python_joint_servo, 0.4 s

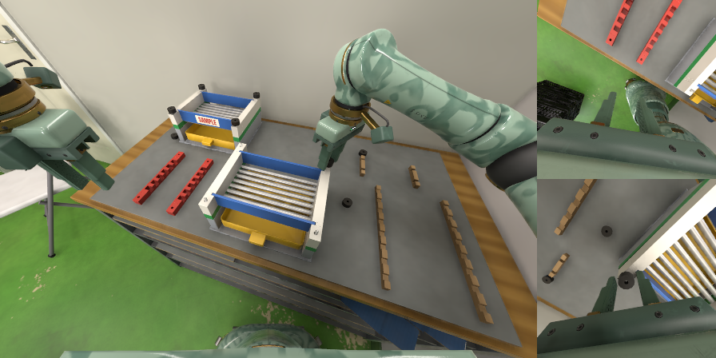R joints 92 34 -68 103 137 -137 -100, 502 -149 146, 1 1 -100, -63 78 0, 35. L joints 139 71 -105 129 153 -121 99, 375 301 220, 1 0 -100, -2 -100 0, 36. Torso joints 246. Base. Head 0 50. Camera 183 0 456, 64 0 -77, 0 -100 0
right.servo_j([1.600, 0.588, -1.179, 1.800, 2.390, -2.394, -1.747])
right.gripper.move(0.035)
left.servo_j([2.431, 1.238, -1.836, 2.253, 2.677, -2.115, 1.724])
left.gripper.move(0.036)
torso.move(0.246)
base.move(0.000, 0.000, 0.000)
head.move(-0.001, 0.874)

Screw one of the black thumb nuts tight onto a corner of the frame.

right.servo_j([1.602, 0.590, -1.181, 1.801, 2.395, -2.394, -1.749])
right.gripper.move(0.022)
